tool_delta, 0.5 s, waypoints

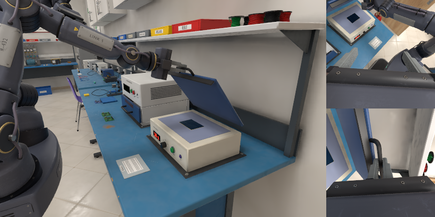R 74 96 772, 87 25 43, 22 -97 11, 10. L -348 -60 855, 55 68 -48, -45 -24 -86, 110. Camera 1254, -1 32 95, 100 3 0

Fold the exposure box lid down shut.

R501383448533500500490 L500500500500500500500
